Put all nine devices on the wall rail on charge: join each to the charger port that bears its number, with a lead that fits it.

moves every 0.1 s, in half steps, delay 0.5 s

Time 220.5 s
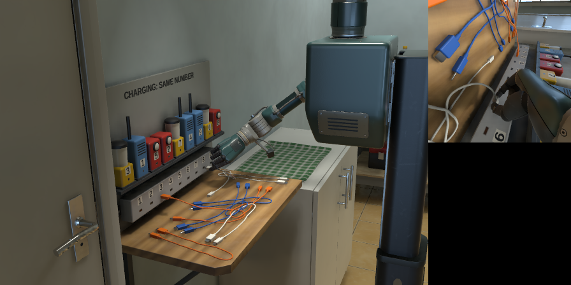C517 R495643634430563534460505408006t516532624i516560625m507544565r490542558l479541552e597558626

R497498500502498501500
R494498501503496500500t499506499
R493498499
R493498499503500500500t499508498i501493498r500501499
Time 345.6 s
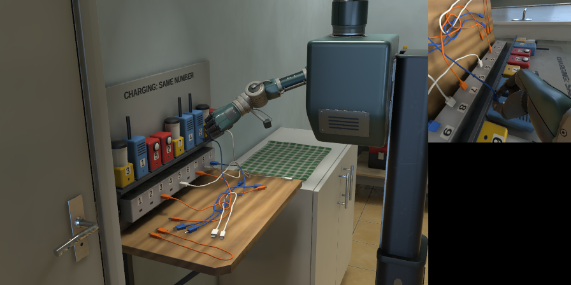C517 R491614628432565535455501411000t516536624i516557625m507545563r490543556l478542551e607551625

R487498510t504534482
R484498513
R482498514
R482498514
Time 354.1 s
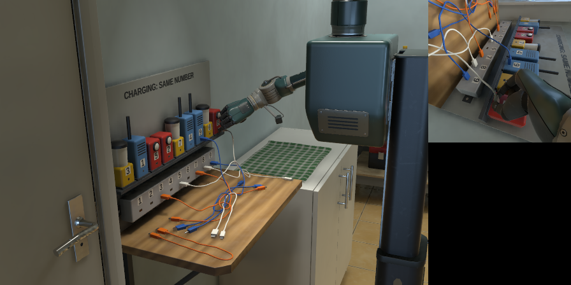C517 R504614659435562544445501417001t515535623i516556625m506544564r490541557l479540552e612548624

R494494511
R491494511
R490496513
R487496513t505533484i507464479
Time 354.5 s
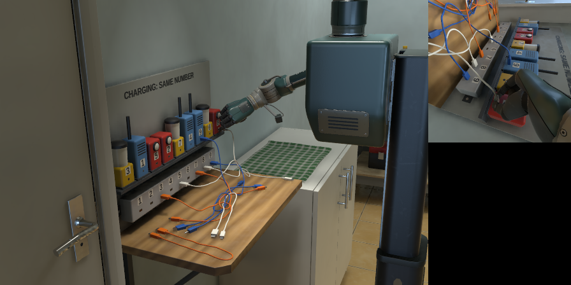C517 R504614659435563542447501415000t515536623i516557625m506545563r490542556l478541551e611549624

hold
hold
R491496511
hold
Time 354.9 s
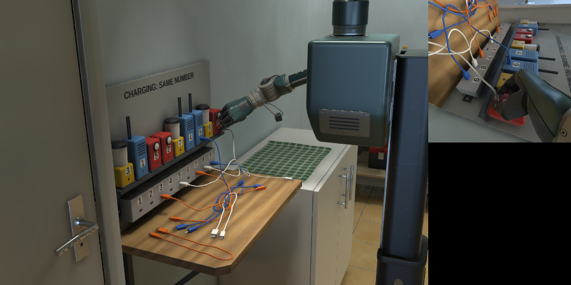C517 R504614660435563541447501415000t516536623i517557625m506545563r490543556l478542551e610549624

R493496509
R498496506
R504496501t502525489i505472486
R504496498t501509497i502490496
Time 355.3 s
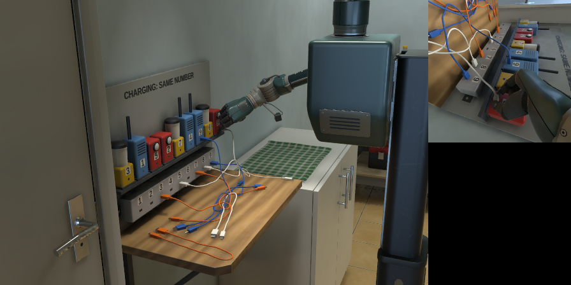C517 R504614660435564541447501415000t517536623i517558625m506545563r490543556l478542551e610549625

Rt501500500i500501500
Rt501499500i500501500
Rt500498500i499501500
Rt500498500i499501500
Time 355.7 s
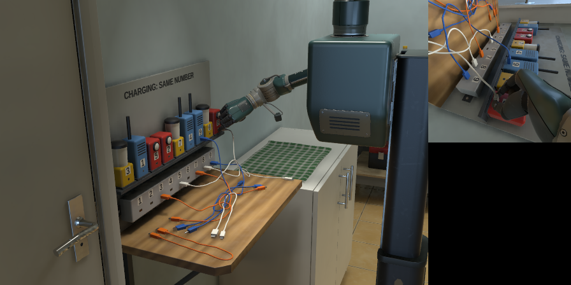C517 R504614660435563542447501415000t517536623i516557625m506545563r490543556l478542551e610549624

Rt500495500i500503499m500500502r500499502l500499501
R501498498t499496500i499503499r500497503
Ri499503499m500499507r500498506l500499504
Rt499499501i499501500m500499504
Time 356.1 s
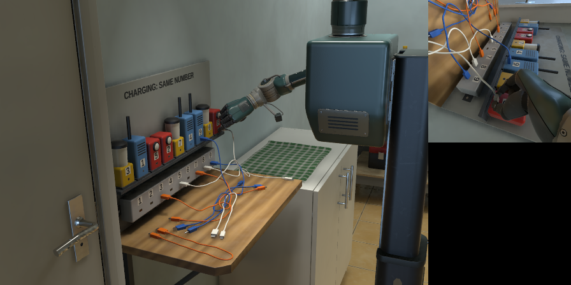C517 R504614660435563542446501416003t516535624i516560626m506545563r490543556l478542551e611548624

Rm500499507r500500503l501499506
Rm500500505r500500502l500500503
Rm500500505r500500502l500500503
Rr500500502l500500502
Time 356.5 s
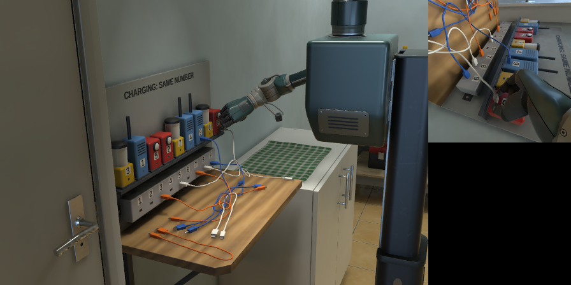C517 R504614660435563543446501416009t516531624i516563625m506545564r490541557l478541551e611548624

Rr500500502
R501496496r500500502
R505492494
R513488490l501499501
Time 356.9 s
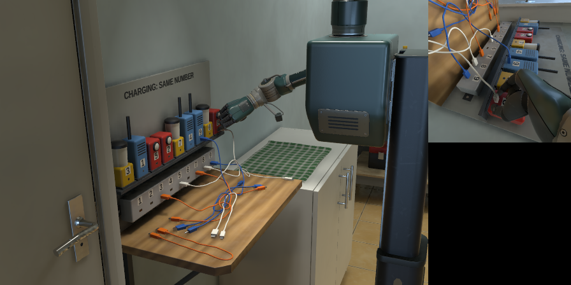C517 R504614660435563543446501416010t515530625i515565625m507543572r490540563l478540557e611548624

R521480483
R527472478t500497500i500502500
R531470474t500495500i500504500
R534474466500498500500
R536496447500494500500
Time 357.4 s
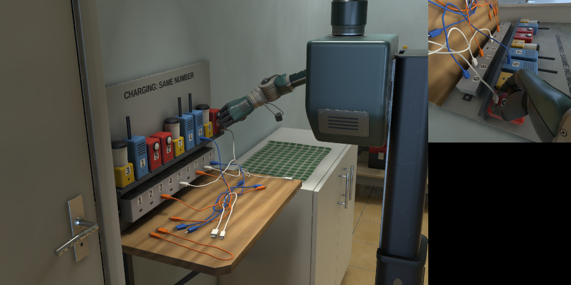C517 R505613660435563543446501416010t515530625i515565625m507543574r490540565l478540559e612548624

R533524429499492502500
R521548425499494502500
R510562429502494501500
R494572437502494501500
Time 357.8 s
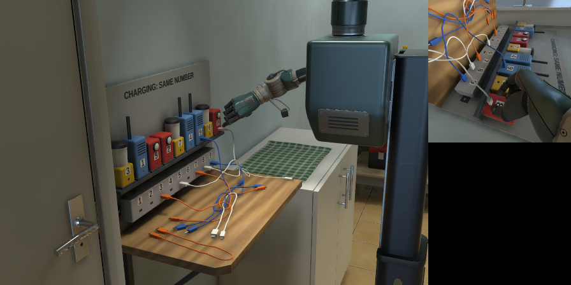C517 R510608656435563543446501416013t515527625i515566625m507543574r490540566l479539560e618543622

R479576446500494500500
R462574458
R448568472500498500500e440550519
R439552490500498500500e434548516
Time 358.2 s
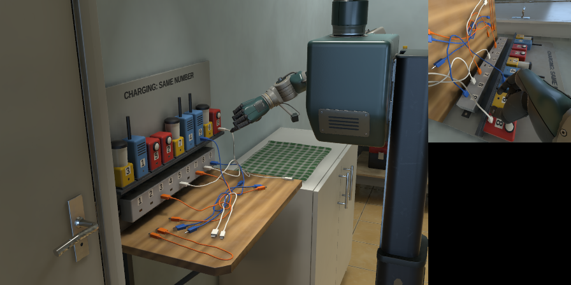C517 R516612643433562540450501414016t515525625i515569625m507543574r490540566l479539560e624539620

R434532506
R450520512
R466506511
R483498505
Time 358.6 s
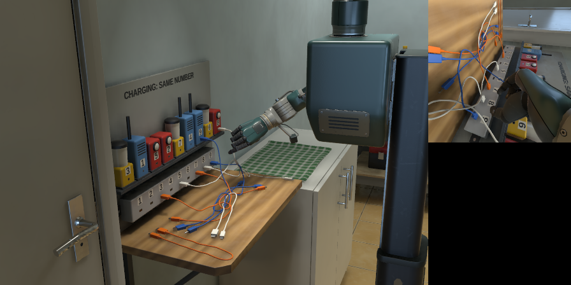C517 R512628632431562537453501412016t515525625i515569625m507543574r490540566l479539560e618546622

hold
hold
R488512506
R476524511
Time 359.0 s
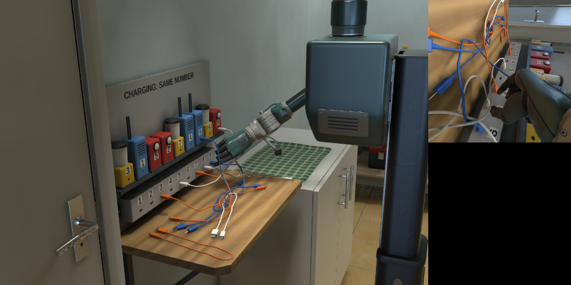C517 R499638632431562537454501411017t515525625i515569625m507543574r490540566l479539560e605555625

R474524510
R482514506
R490508503503500500500
R494504501
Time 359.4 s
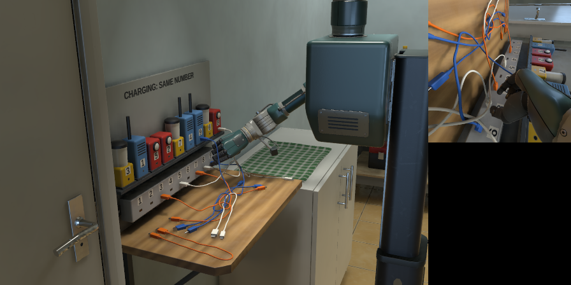C517 R497638633431562537454501411017t515525625i515569625m507543574r490540566l479539560e603556625

R497502500
hold
hold
Rt500505500i500498500
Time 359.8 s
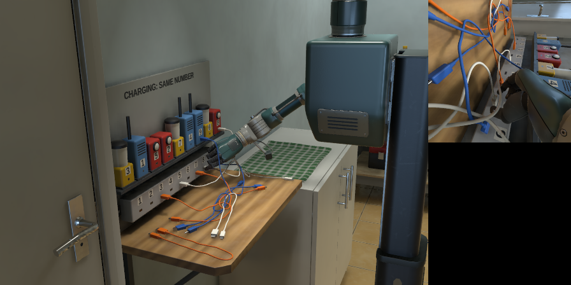C517 R492643636431562537454501411017t515525625i515569625m507543574r490540566l479539560e597560625

Rt500507500i500496500
Ri500496500
Rt500505500i500495500
Rt500505500i500495500
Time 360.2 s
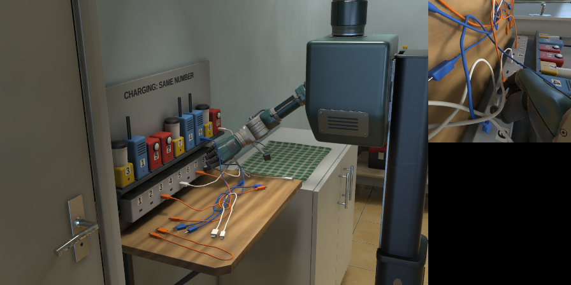C517 R491643636431562537454502411017t515525625i515569625m507543574r490540566l479539560e596561625

Rt499505500i500495500
Rt500501500i500499500
Rt501510497i502491497m500500499r500500499l500500499
Rt502519493i503482493m500500497r500500497l500500497
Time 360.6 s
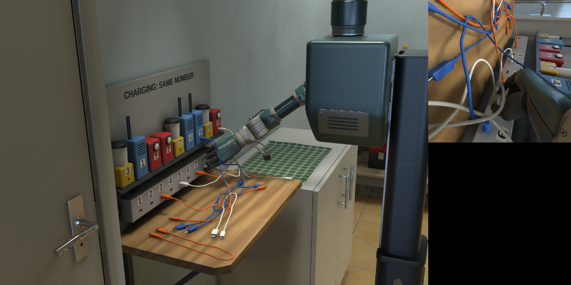C517 R491643636431562537454502411008t515531625i515565625m507543574r490540566l479539560e596561625

Rt503526489i505475489l501500497
Ri504476490m500500497r500500497
Ri505476490m500500497r500500497l501501497
Rm500500497
Rm500500497r500500497l500500498
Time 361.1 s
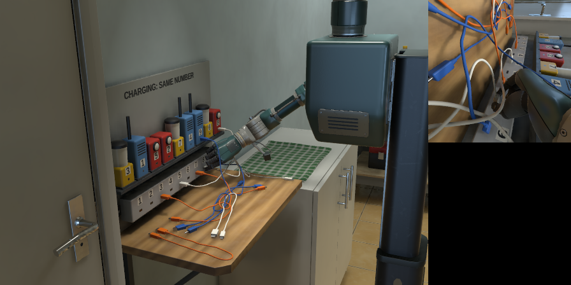C517 R491643636431562537454502411003t515534625i516561625m507543573r490540565l479539559e596560625

Rm500500497r500500497l500500498
Rt503529487i506471487m500500497l500500498
R498498499t504535482i507465482m500500497r499501498l500501498
R496498502t504536481i507464481m500500497
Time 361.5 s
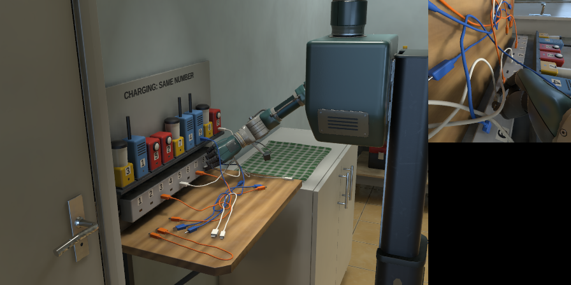C517 R491643636431562537454502411002t516535624i515561625m507544569r491540561l479539556e596560625

R493496502i508464480m500501498l500501499
R491496505r500501499l500501499
R489496507
R488498509
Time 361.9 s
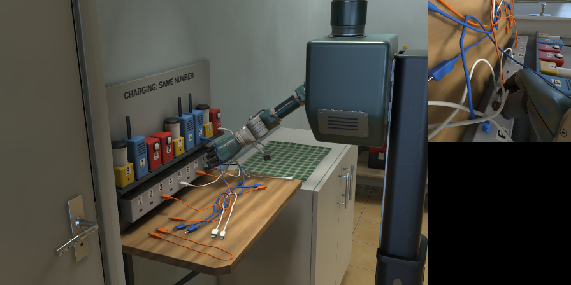C517 R491643636431562537454502411002t516535624i515561625m507544566r491540558l479540553e596560625

R487498510m500501499r500502499l500501499
R484496510
hold
hold
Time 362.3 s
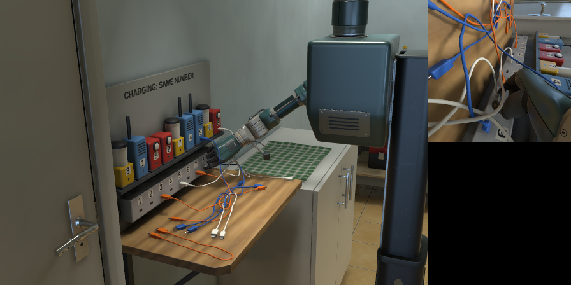C517 R491643637431562537454502411002t516536624i515561625m507545563r490541557l478541552e595561625

R495496503
R502496497t502527488i506471487
R502498497t501510497i502490497
Rt501500500i500501500
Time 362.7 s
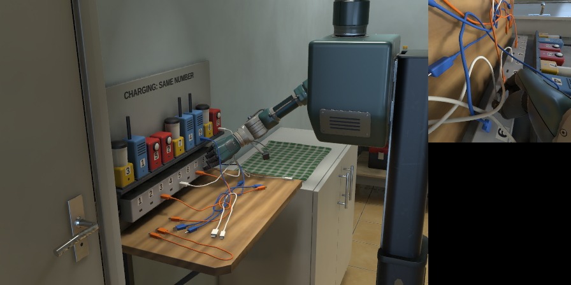C517 R490643637431562536454502411002t517536624i515561625m507546562r490543556l478542551e594561625

Rt500499500i500501500
Rt500499500i499502500
Rt500499500i500502500
Rt500494500i500504500m500500502r500499501l500499501
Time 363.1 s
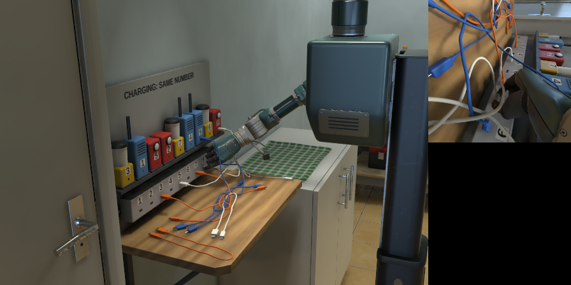C517 R491643637431562537454502411003t516536624i515561625m507546562r490543556l478542551e595561625

Rt499493500i500504500m500497504r500499502
Rt499495500i500502500m499499506r500498506l500499504
Rt499498500i500499500m499500506r500499504l501497505
Rt499500500m500500503l501498506
Rm500500502r500498503
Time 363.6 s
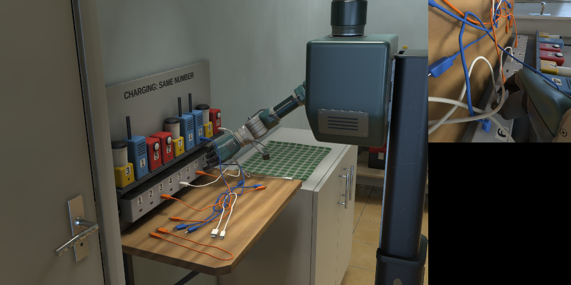C517 R490643637431562537454502411007t517533624i515564626m507546562r490543556l478542551e595561625

Rm500500502r500498503l500501503
Rr500499503l500500502
Rm500500502
R502496497m500500502r500501501
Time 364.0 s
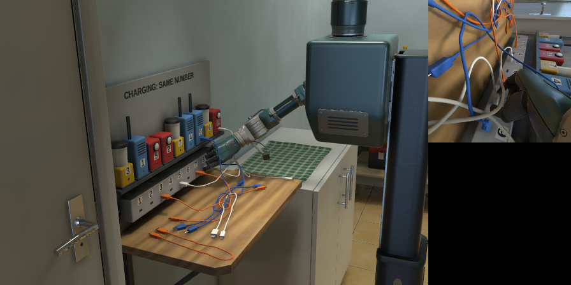C517 R491643637431562537454502411014t516527624i515567626m506544569r490541561l478539555e595561625

R507494495m500500502r500501501
R513488490m500500502r500501501
R522480485m500500502r500500501
R532472482
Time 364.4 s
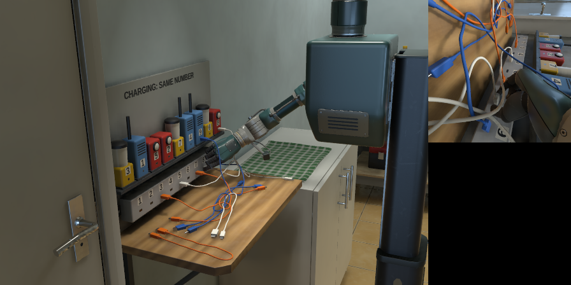C517 R491643637431562537454502411013t515527625i515566626m506544571r490539564l478539559e595561625

R547464476497498498500
R560454469497494495500
R571446464496482489500
R577446464492468484500
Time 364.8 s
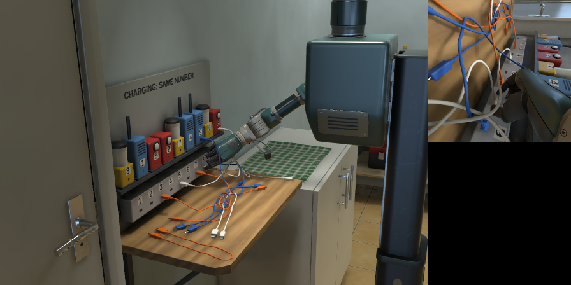C517 R492642636431562537454502411013t515527625i515566626m506544573r490540565l478539560e597560625

R573452468493456479500
R565460475496448479500
R555468482498444480500
R548474484499442482500
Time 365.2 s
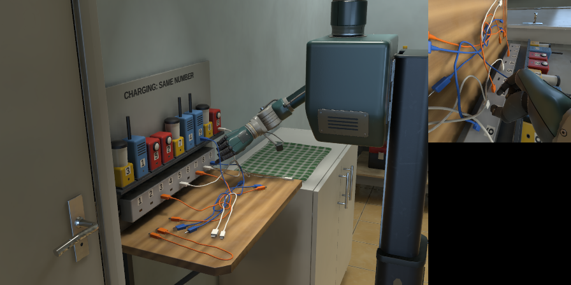C517 R503633631431564534457502410013t515527625i515566626m506544574r490540566l478539560e607552625

R540478485500440484500
R536480487501442486500
R531484489503442487500
R526486490504440488500
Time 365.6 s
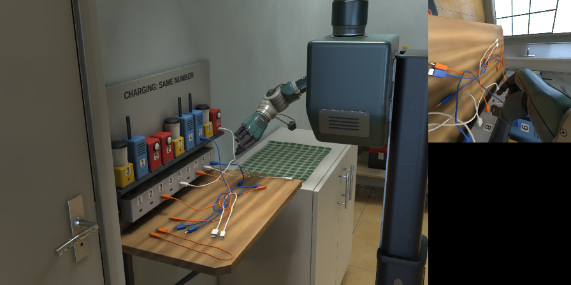C517 R519624624434575509489502401013t515527625i515566626m506544574r490540566l478539560e616544623

R523490490505440491500e449502513
R520494490505442491500
R516494492505442494500
R516496492505440494500
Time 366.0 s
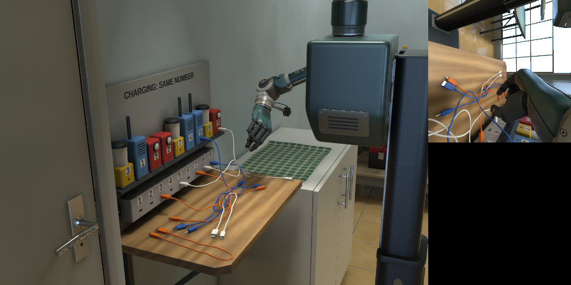C517 R528620620445581483531501405013t515527625i515566626m506544574r490540566l478539560e612545624

R513498493507440495500
R511500493505440497500
R509502495502440497500
R508504493502442497500
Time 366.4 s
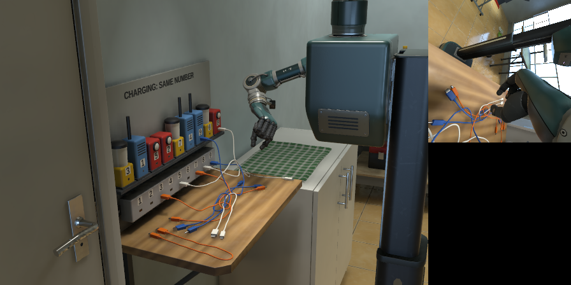C517 R533618618462585465568500427013t515527625i515566626m506544574r490540566l478539560e603545626

R508504493504442498500
R508506493503442500500
R505508494503442500500e469494501
R502510494501442498500e462482500
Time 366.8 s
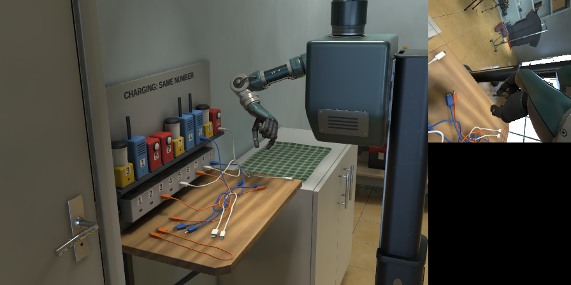C517 R537618617482587455593500464013t515527625i515566626m506544574r490540566l478539560e595546628

R501508496501442498500e464476500
R501510496498442499500e470480499
R501514496498442499500e466480498
R501514496498442499500e471484498
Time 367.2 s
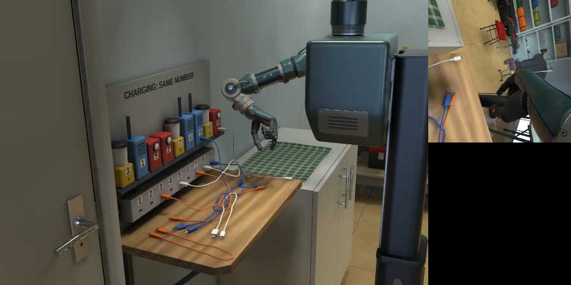C517 R539619616504588453600500507013t515527625i515566626m506544574r490540566l478539560e587547628

R498516496498442496500e474494497
R498518496498442496500
R495520496498442496500
R495520496497442495500
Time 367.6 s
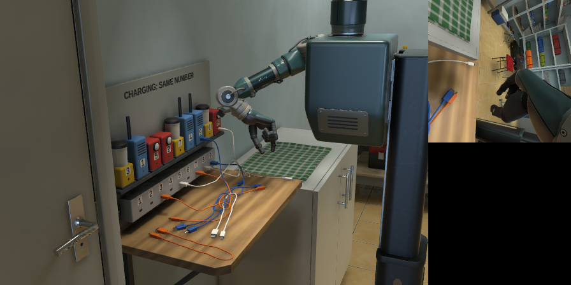C517 R540622616527588460584499554013t515527625i515566626m506544574r490540566l478539560e578542628

R492524497496444492500
R491526498496444492500
R490528497497442490500
R490530497500442490500
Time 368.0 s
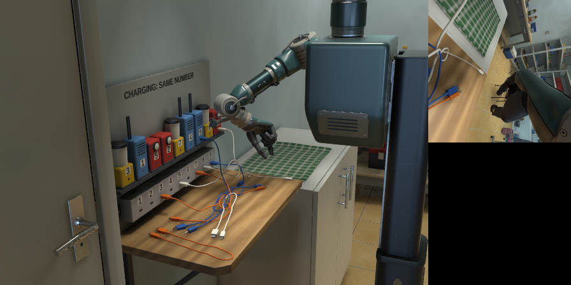C517 R540626616542586471558499582013t515527625i515566626m506544574r490540566l478539560e574541627

R486536499501444488500
R483540502501446486500
R479546504502452484500
R476550504505460484500
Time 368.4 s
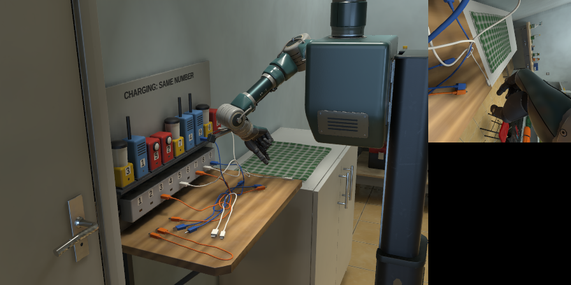C517 R539631617556582490518500598013t515527625i515566626m506544574r490540566l478539560e569543626

R478544505504476488500
R482534506502490494500
R490518503
R498504499502500501500
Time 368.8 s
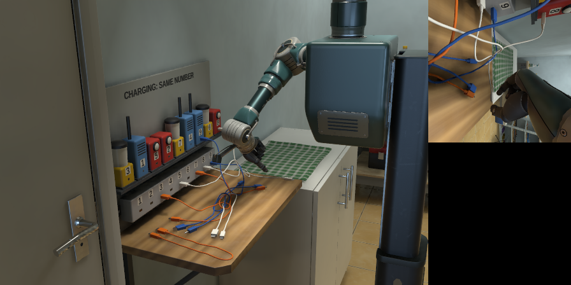C517 R536639619563576516476500597013t515527625i515566626m506544574r490540566l478539560e561545624

hold
hold
R495486496499512504500t500503500i500497500
R489472494497526508500t500505499i500496499
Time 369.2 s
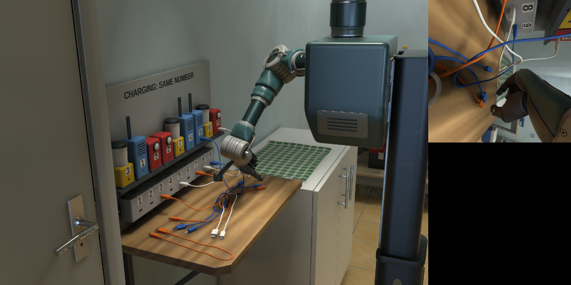C517 R531648621566570527461500592013t515527625i515566626m506544574r490540566l478539560e552551620

R483472492497536510500t501516495i502485495m500500498r500501498l501500498
R483482492497540510500t500501500i500499500m499500500r499500500l501500500
R488504493498530509500t500508498i501491498m500500499r500500499l500500499
R494520495499518504500t499494502i499506502m500500501r500500501l500500501
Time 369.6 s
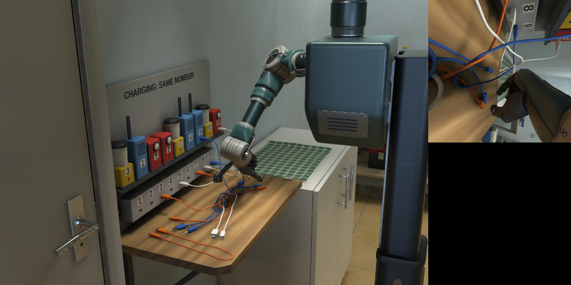C517 R531648621566570527462500593013t515527625i515566626m506544574r490540566l478539560e552552620

R498516496t500502499i500497499
Rt500495502i499506502r500500501
hold
hold
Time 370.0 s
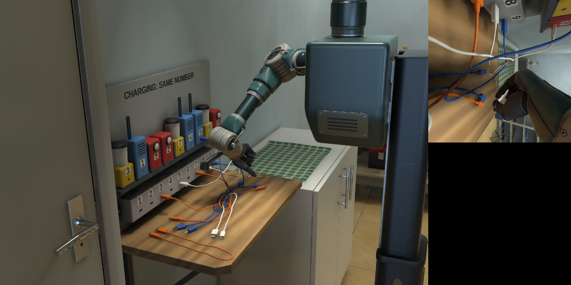C517 R527644619565576508488500599000t516536623i516558624m506544573r490540565l479539559e553550620

R498512496502500501500
R497526498
R500532497
R503528500
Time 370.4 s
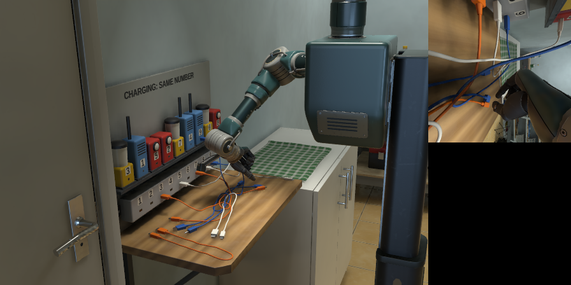C517 R527647619564576504493501600002t515534624i516559625m506544574r490540566l479539559e552552620

R504522498
R502514497
R500506497
hold
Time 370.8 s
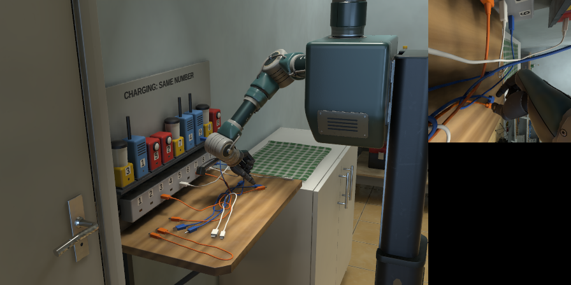C517 R526650619564577505493500600006t515532625i516561625m506544574r490540566l479539560e551554619

hold
Rt500504500i500497500
Rt500506500i500495500
hold
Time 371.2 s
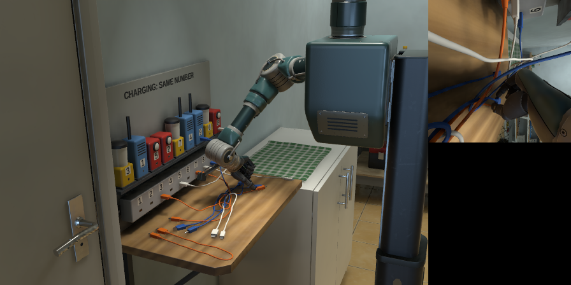C517 R527655619564577505493500600006t515532625i516561625m506544574r490540566l479539560e550557617

Rt501506500i501494500
Rt501502499i500498499
Rt501507498i501493498m500500499r500500499l500500499
Rt502510497i502490497m500500497r500501498l500501498
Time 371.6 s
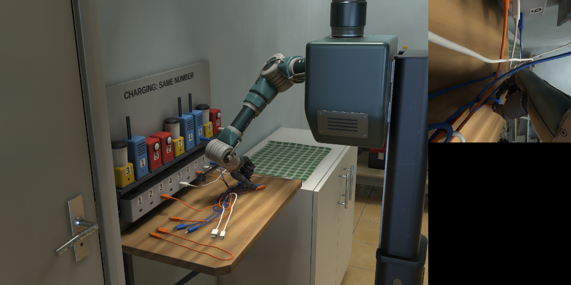C517 R527655619564577505493500600004t514533625i516560626m506544574r490540566l479539560e549557617

Ri502490497r500500497l501500497
Rt501510497i501490497m500500497r500500497l501500497
Rt501511496i501489496m500500497r500500497l501500498
Rt501508498i501493498m500500497r500500497l500500498
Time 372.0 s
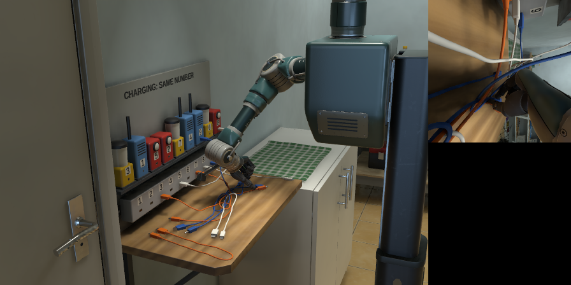C517 R527655619564577505493500600000t514537625i516557626m506544574r490540566l479539560e549557617

Rm500500497r500500497l500500498
Rm500500497r500501498l500501498
R501500498m500500497
hold
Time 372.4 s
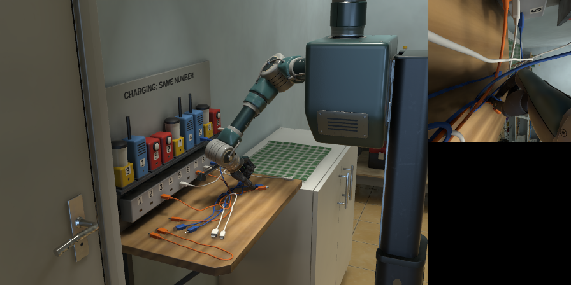C517 R527655619564577505493500600000t514539624i516554626m506544571r490540562l479539556e549557617

Rr499501499l500501499
hold
hold
R500484500502492501500
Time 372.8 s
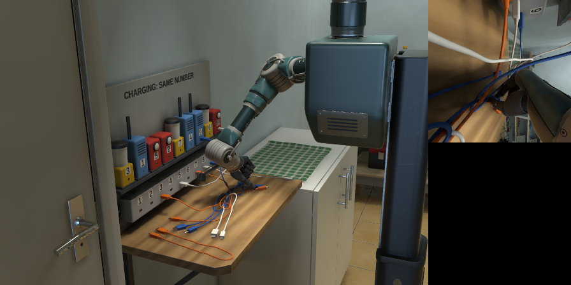C517 R527655619564577505493500600000t514539625i516555626m506544567r491541559l479540554e549557617

R499472504502484501500
R496478515500478500500
R495498522500474500500
R496512515500478500500e510506503
R499518504500486500500e510518500
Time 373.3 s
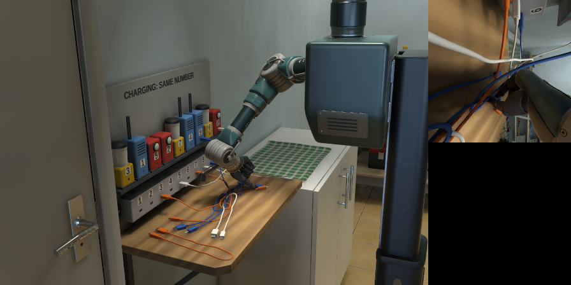C517 R527655619564577505492500600000t514539625i516555626m506544565r490542558l478541553e549558617

R500514500e508518499
R501508498e506514499
Rt501504498i501496498m500500502r500500501l501499501e503508500
Rt501498499i500502499m500500505r500498503l500500503
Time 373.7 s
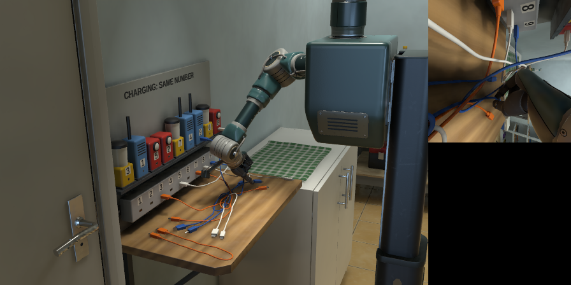C517 R525652623562577516475500597000t515539625i516555626m506544565r490542558l478541553e552554619

R500498497t500494500i499506500m500500504r500499507l500499504
Rt501493500i499507500
Rt500494500m500500502r500500504
Rt500498500i499502500m500500502r500500502l500500502
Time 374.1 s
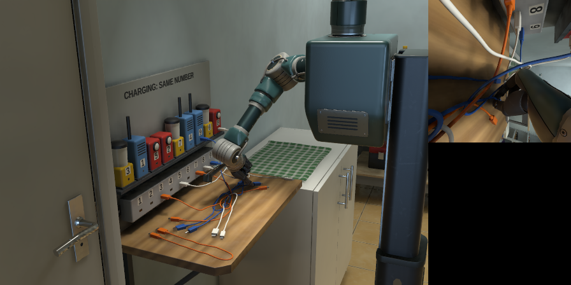C517 R525655623561577518471500596000t515539625i516555626m506544565r490542558l478541553e553557619

Rm500500502
Rm500500502
Rm500500502
Rl501499501
